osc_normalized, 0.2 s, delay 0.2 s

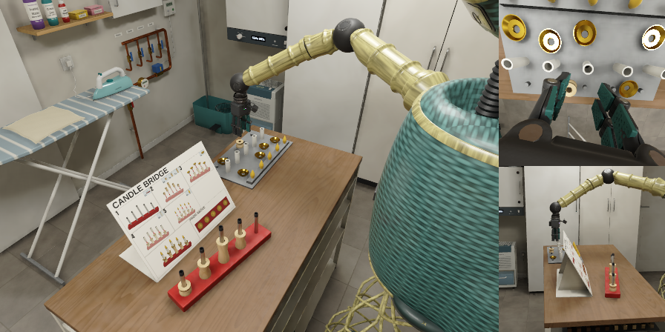R 887 -447 132, -1 0 -100, 22 98 0, 48. Base. Camera 142 716 947, 42 -69 -60, -86 -51 -1

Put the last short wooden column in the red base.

[0.031, -0.038, -0.106, 0.000, 0.000, 0.000, 0.15, 0.000, 0.000, 0.000]
